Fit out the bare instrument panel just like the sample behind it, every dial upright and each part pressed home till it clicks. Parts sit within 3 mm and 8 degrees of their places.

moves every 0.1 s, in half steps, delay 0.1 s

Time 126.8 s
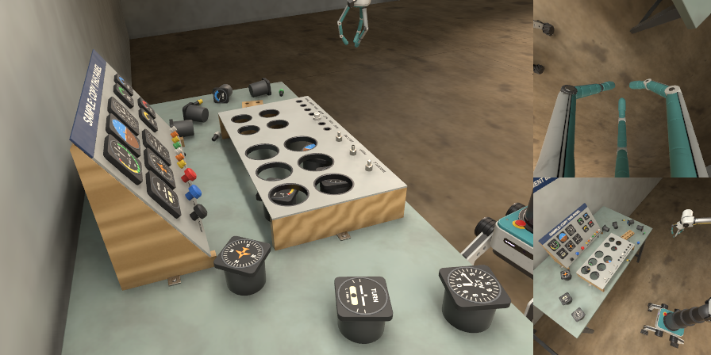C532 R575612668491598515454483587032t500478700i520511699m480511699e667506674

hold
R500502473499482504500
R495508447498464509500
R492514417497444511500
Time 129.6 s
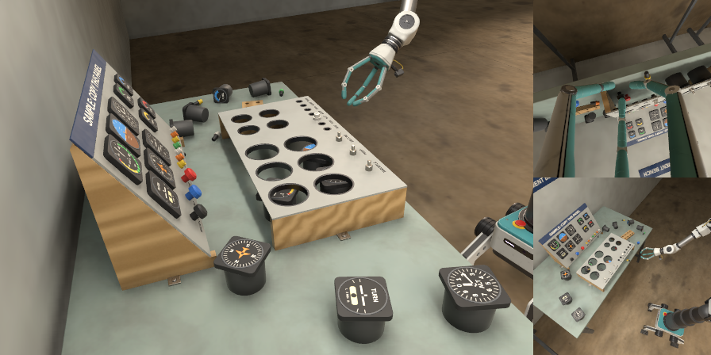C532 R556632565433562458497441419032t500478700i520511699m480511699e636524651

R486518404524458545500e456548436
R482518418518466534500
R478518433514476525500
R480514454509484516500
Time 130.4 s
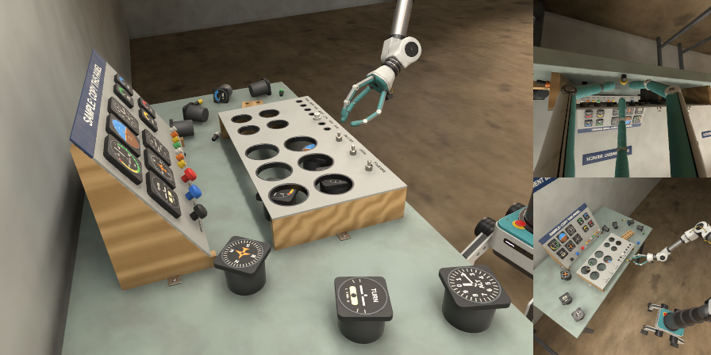C532 R551637547430550449531457416032t500478700i520511699m480511699e628533638

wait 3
R504496499
hold
hold
R504496501
hold
hold
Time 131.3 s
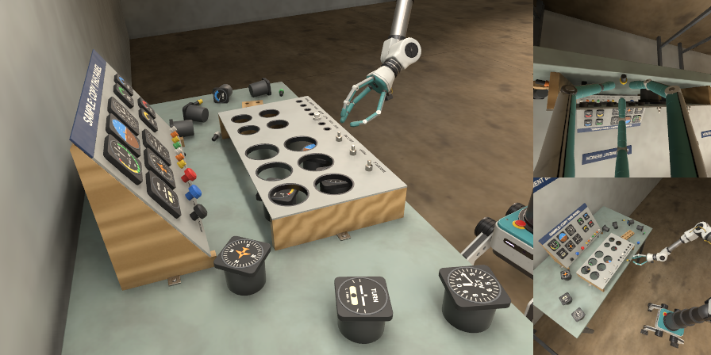C532 R551637546430550449531456416032t500478700i520511699m480511699e628533638

hold
R495502489
R484510482
R476516474
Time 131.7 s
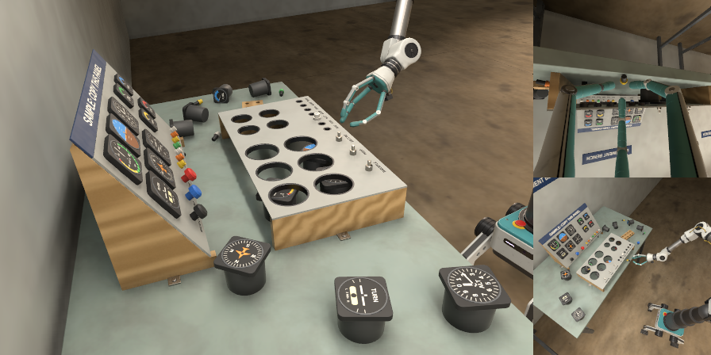C532 R550637545430550448531456416032t500478700i520511699m480511699e627534636

R474520474502502499500
R476520474
R477520478t500501500i499499500m501499500
R483518484t500504499i496498499m505497499
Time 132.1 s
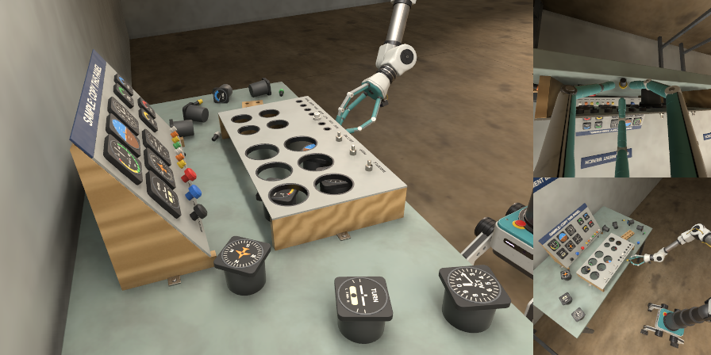C532 R545641542430550449531457415032t500478700i520511699m481511699e625538631

R491516490t500502500i499500500m501499500
R498512494t500503500i498499500m503499500e495510485
R501506498t500508498i491495498m509495498e495504489
R504502499t500501500i499499500m501499500
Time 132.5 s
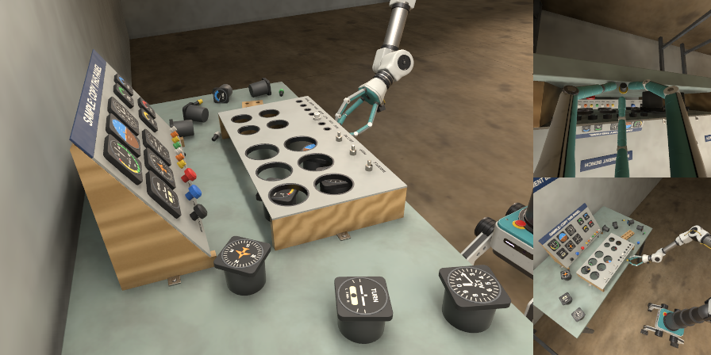C532 R544644541430550449530457415020t500484699i515509698m486508699e624540628

Rt500497501i502501501m497502501
hold
Rm498501501
Rt500497501
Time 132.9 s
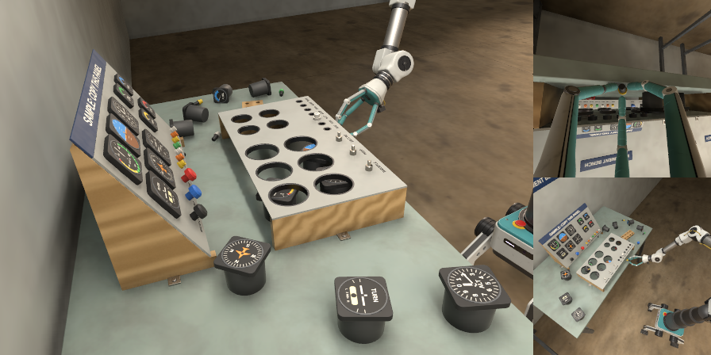C532 R544644541430550449530457415023t500483699i516509699m484510700e624540628

R501500498t500501501i499499501m502499500
Rt500504501i497498501m505497500
Rt500504500i496497500
R503498497t500503499i496497499m504498499
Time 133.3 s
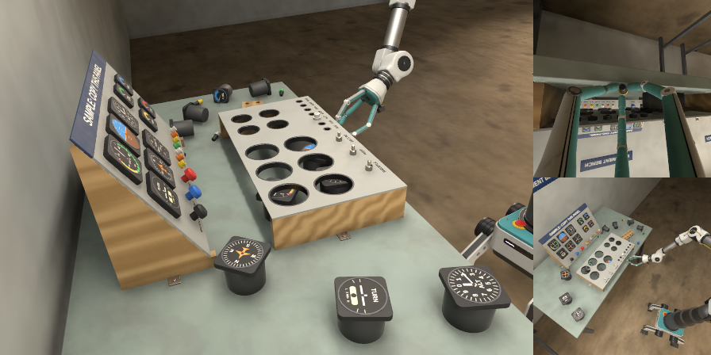C532 R544644541430550449530457415015t500487700i513508700m488507700e624540628

Rt500508497i490493496m510494496
Ri491494496m508495496
Rt500505499i495495498m503498499
Rt500505499i495494498
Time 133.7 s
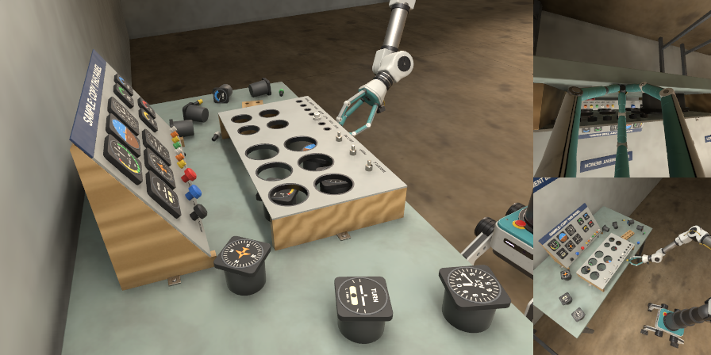C532 R544645541430550449530457415009t500488699i511508699m493504697e624540628

Rt500506498i494493497m502499499
Rt500505498i495493497m502499499
Rt500504499i496494498m501500500
hold
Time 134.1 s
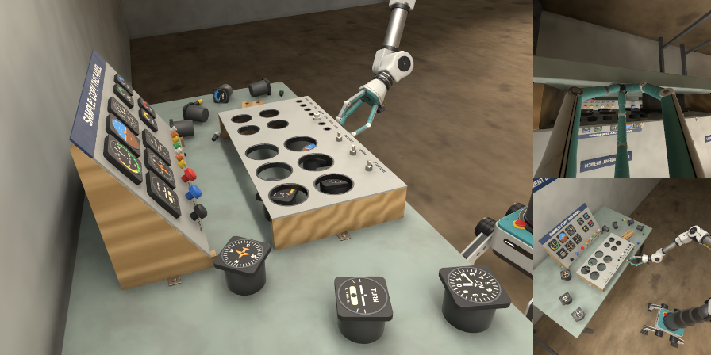C532 R544645541430550449530457415010t500488699i511508699m493504697e624540628

Rt500505499i495493498m502499500
hold
Rt500504498i496494498m501500499
R504492499t500503499i497495499m499501500
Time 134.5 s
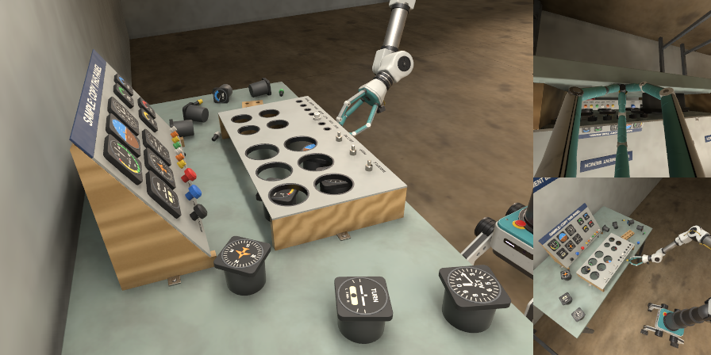C532 R544645541430550449530457415010t500488699i511508699m493504698e624540628

R504484499
R504474499t500504499i496494498m501499500
R503464497i496495498m501499500
R503466497
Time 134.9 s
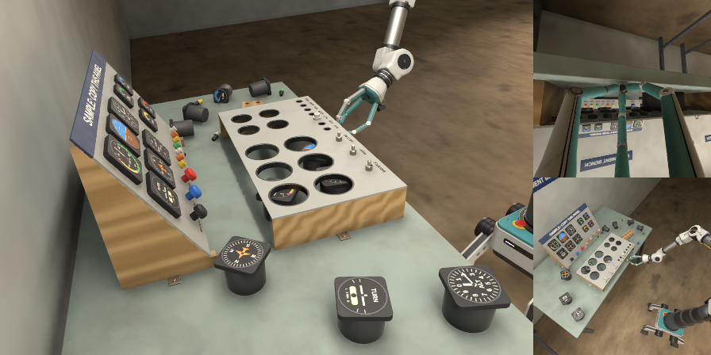C532 R544642541430550449530457415010t500488699i512507699m493504698e624538629

R502474499
hold
hold
hold
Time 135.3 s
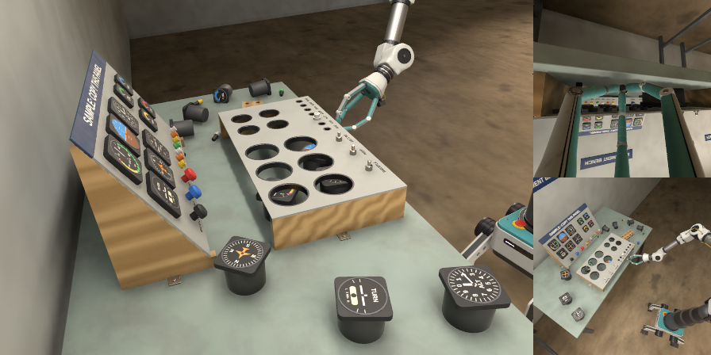C532 R544639541430550449530457415010t500488699i512507699m493504698e624537631

R503496497
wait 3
R503496497
hold
hold
R515462500t500503499i496496498m499500500
R526424505e510454543
R540382509e519430563
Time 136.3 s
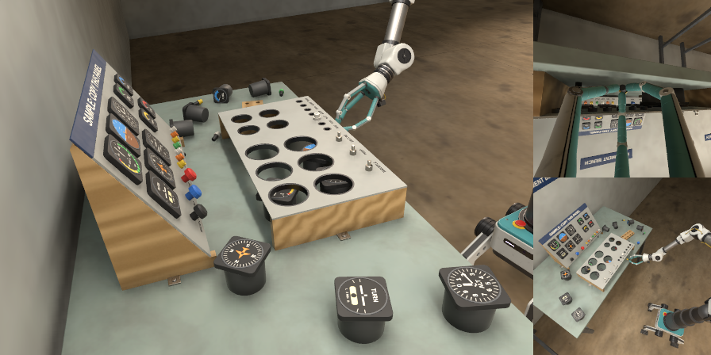C532 R544637540430550449530457415010t500488699i512507699m493504698e625534633

R550358513e531418578
R553344511m501500500e541418582
R553342511i496496498e551426583
R553356509e556438577
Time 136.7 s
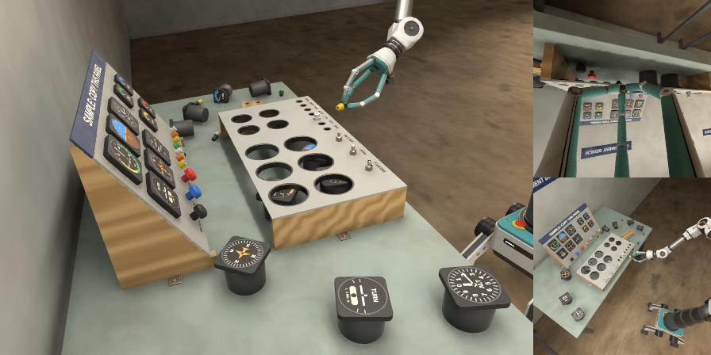C532 R551615543430551450530457415010t500488699i512508699m493504698e630521646

R540378507e552458562
R506426498
R465474487
R433512478
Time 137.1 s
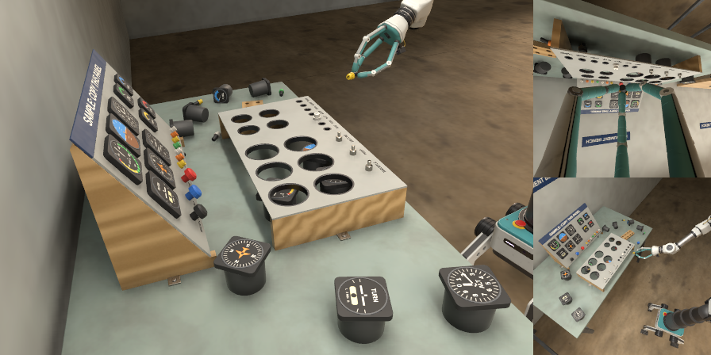C532 R556597544430551450530457415010t500488699i512508699m493504698e635516652

R421526473
R440522480
R469510488499500502500
hold
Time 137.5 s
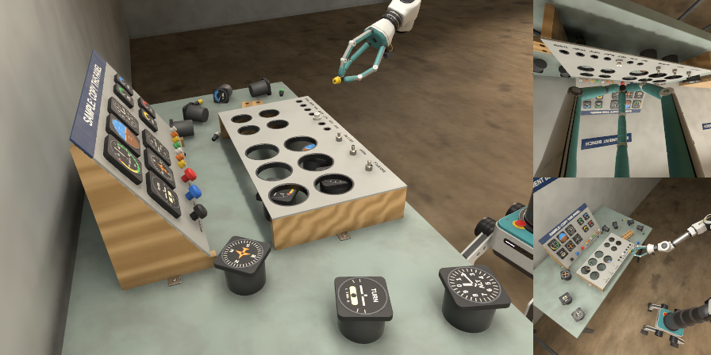C532 R545601541430550449530457415010t500488699i512508699m493504698e630518646

hold
R501494498500500500500
R501496498
hold
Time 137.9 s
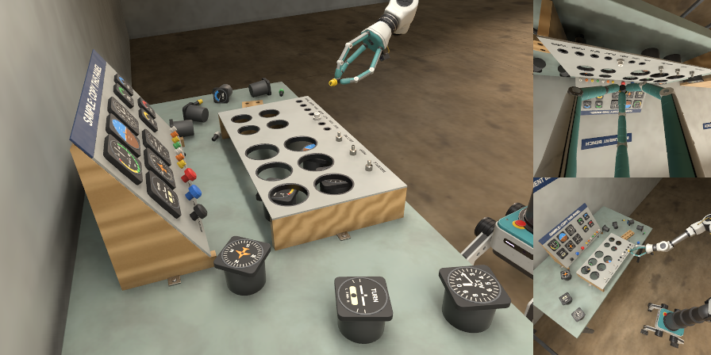C532 R544602540430550449531457415010t500488699i512508699m493504698e630519646

hold
B503499503
B514496512
B529493526
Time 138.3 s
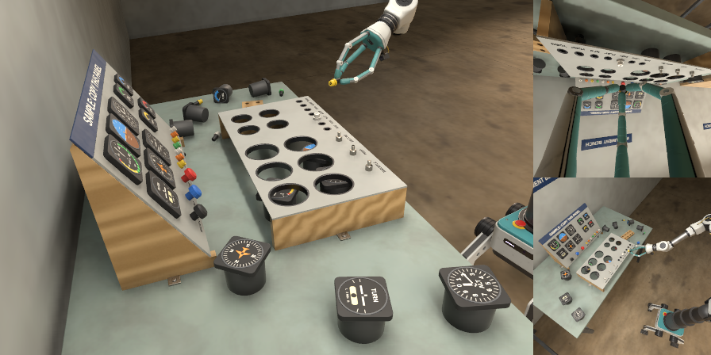C532 R543601539430550449531457415010t500488699i512508699m493504698e626519644

B543489538
B552487546
B557487549
B556488549
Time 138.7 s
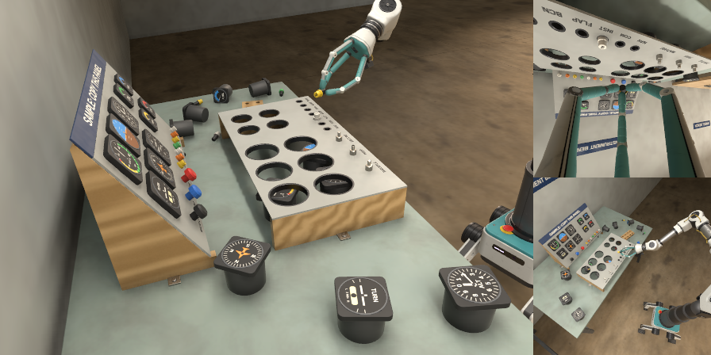C532 R525602512437550441541457420010t500488699i512508699m493504698e594519624

B549489544
B539491535
B525494523
hold
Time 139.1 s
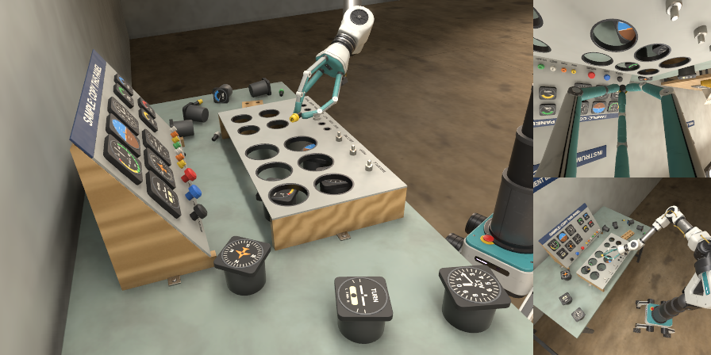C532 R511602483444550434550457425010t500488699i512508699m493504698e569519605

hold
hold
hold
hold
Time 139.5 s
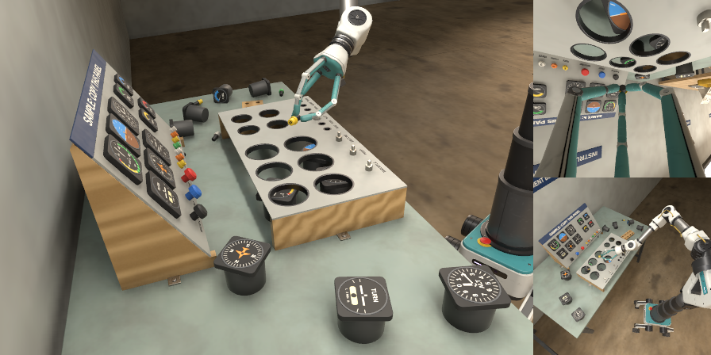C532 R512601481444550434551457425010t500488699i512508699m493504698e568519604

hold
hold
hold
hold
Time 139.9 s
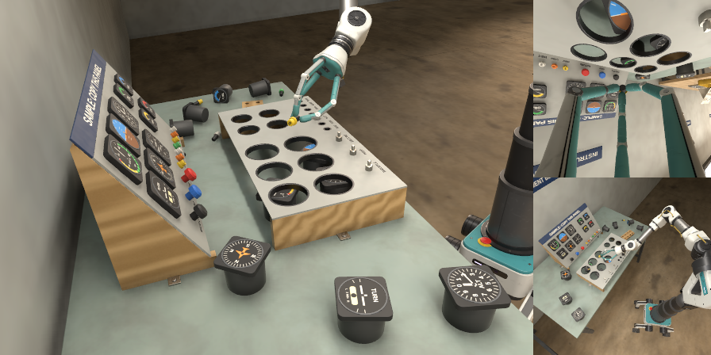C532 R511602481445550434551457425010t500488699i512508699m493504698e568519605

hold
hold
R507498508502518491500
R508500521505536482500
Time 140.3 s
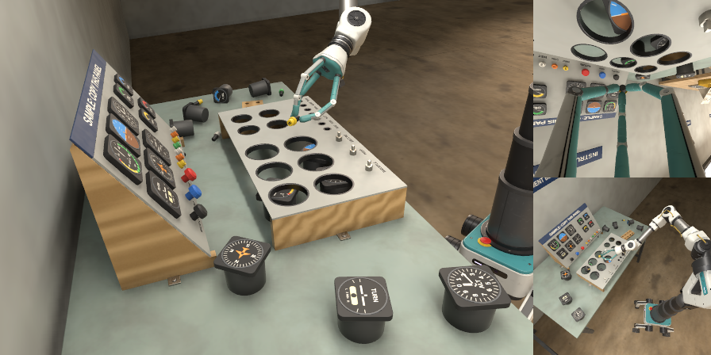C532 R511602481444550434550457425010t500488699i512508699m493504698e568519604

R511504530509556472500
R514510540512566469500
R515516545513574467500
R514516548513576467500e474484441
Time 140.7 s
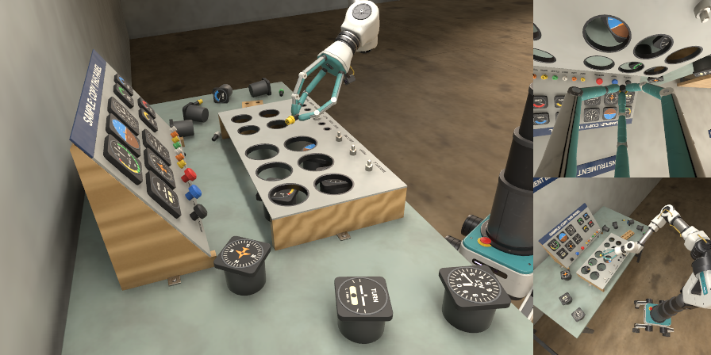C532 R511603487436561453520454413010t500488699i512508699m493504698e566516599

R515514544512574471500
R513510538512568478500t500505498i495495498m501499499
R512510532512560484500t500506498i494494498m502499499
R507508529511556488500i493493497m503498499
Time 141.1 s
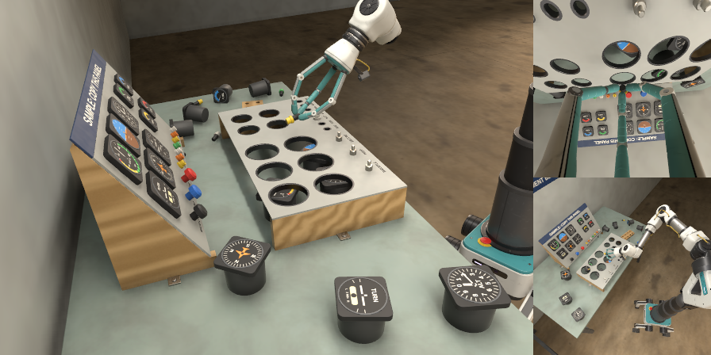C532 R513607496434573484477460411009t500488699i512508699m493504697e562515589

R505510532510562491500i492493497m503498499
R506512536510570493500t500505499i494494498m501499500e485510421
R506512536512572497500e487510420
R508512535512570499500e490516417
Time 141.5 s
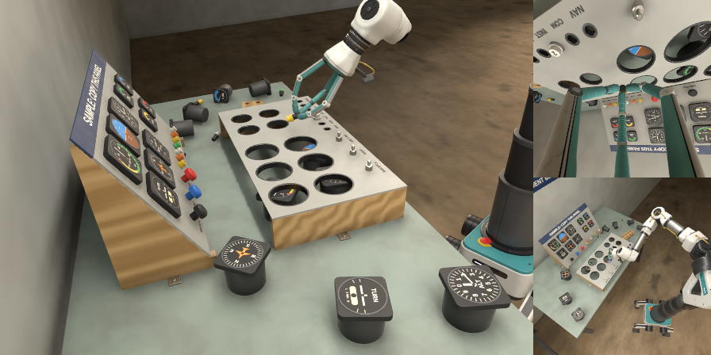C532 R513609504437577511446467423009t500488699i511508699m494504698e559516577

R507512531511562503500t500503499i496495498m500501500e494516431
R507510529512558505500
R505512532513560509500m499501500
R504514536516568512500t500502499i497496498m498501500
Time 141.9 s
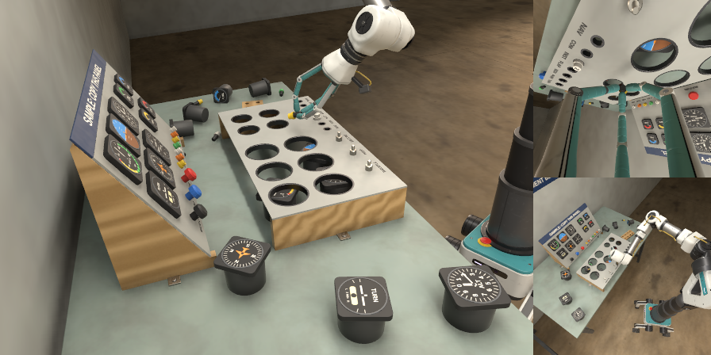C532 R514612511445575537422470445010t500488699i512508699m493504698e559519565

R504520543520572517500i497496499
R504520543523574520500t500504499i496495498m501499500
R504520541523566520500e518548413
R504518534521558521500t500505499i495495498e519534417
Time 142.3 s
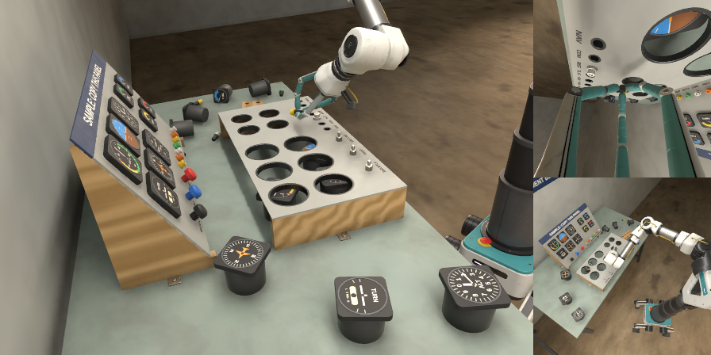C532 R515614519459565564409467476010t500488699i512507699m492504698e561527552

R503522530518548518500t500504499i496495498e519526422
R503528526515540516500e521530431
R503534518510528512500e522534446
R503536510t500503499i497496499
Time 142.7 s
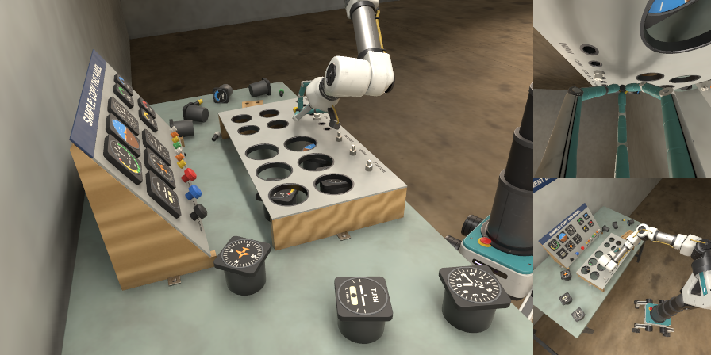C532 R516618525473554580409459497010t500488699i512507699m493504698e564531540

R503524503t500501500i499499500
Rt500499500i501500500m499500500
R502502501i501500500m498501500
Rt500498500i501501500
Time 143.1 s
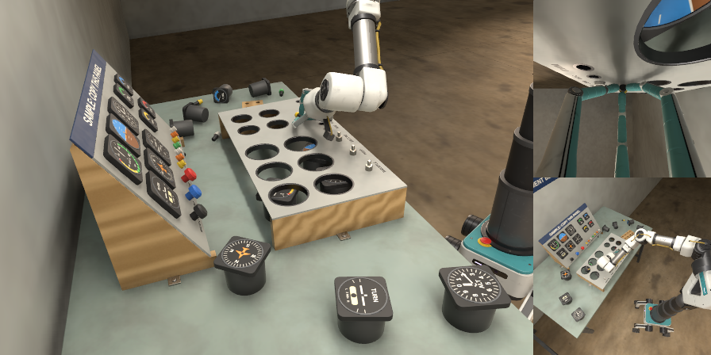C532 R516622526476553581410457501012t500487700i513508700m493504698e565534538

Rt500497500i502501500m497502500
Rt500497500i503502500m497502500
Rt500497500i502500500m496503501
Rm496502501
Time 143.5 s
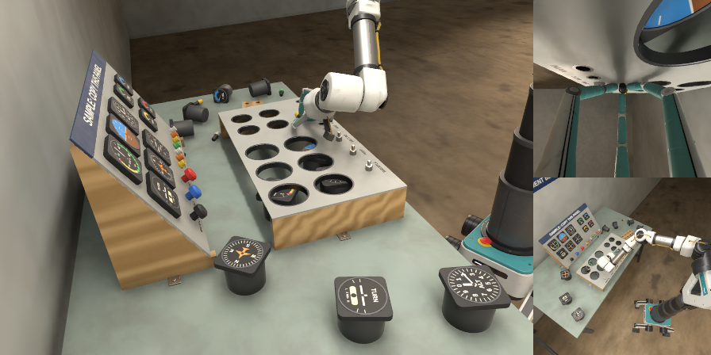C532 R516623526476553581410457501019t500483700i515510700m489506698e565534538

Rm496502501
hold
R504496499
hold
R503496497
R503496497
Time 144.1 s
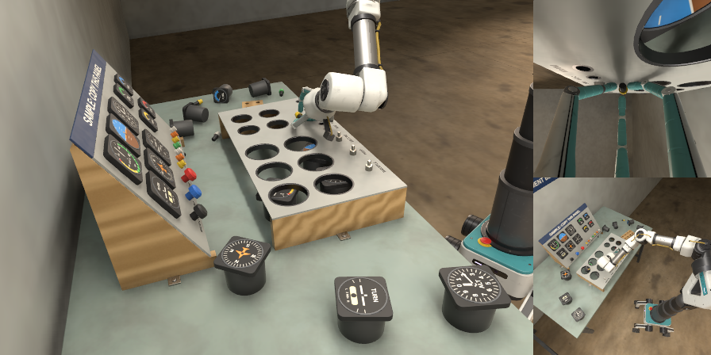C532 R516622526476553581410457501023t500482700i516509700m485509699e565534538

hold
R504496499
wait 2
R507482488490504501500
R508470479478508502500t500499500m499501501
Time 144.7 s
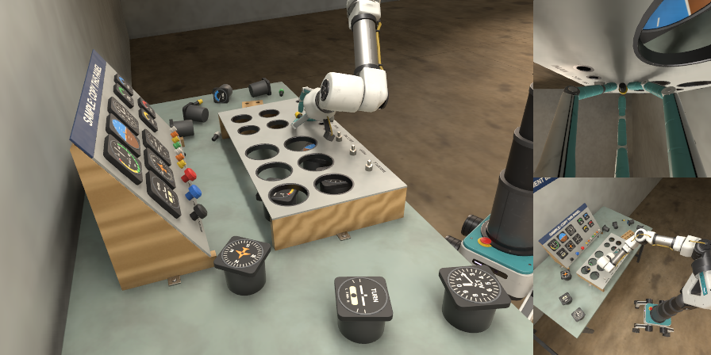C532 R516622525476553581410457501023t500482700i516509700m485509699e565534538

R506464486465512502500
R504470501459514504500
R499476517453518503500
R495480524447522503500t500499500i501501500m499500500
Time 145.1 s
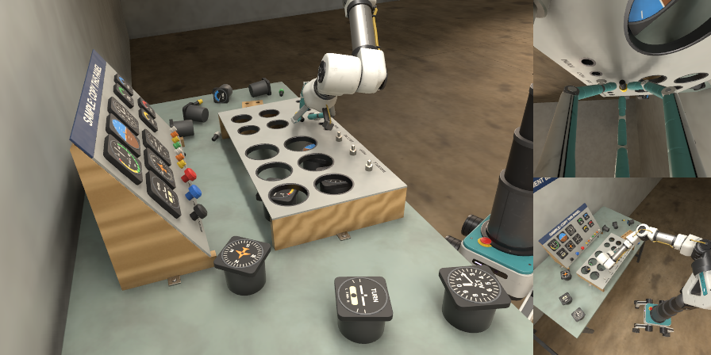C532 R517619523480567572411458514024t500481700i516509700m484510700e561527550

R493480533438526502500
R492478538434530501500
R492478538435530498500e507460650
R493480533441528497500i501500500m499501500e517470637
